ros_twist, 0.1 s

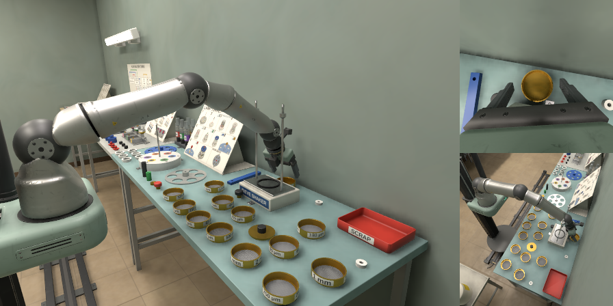R 835 41 64, 48 13 -87, 26 -96 0, 96. Base. Camera 44 -810 500, 51 81 -29, 84 -54 -3

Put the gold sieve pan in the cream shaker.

twist: {linear: {x: 0.001, y: 0.003, z: -0.076}, angular: {x: 0.00, y: 0.00, z: 0.00}}
gripper: {position: 0.096}
cmd_vel: {linear: {x: 0.000, y: 0.000}, angular: {z: 0.00}}
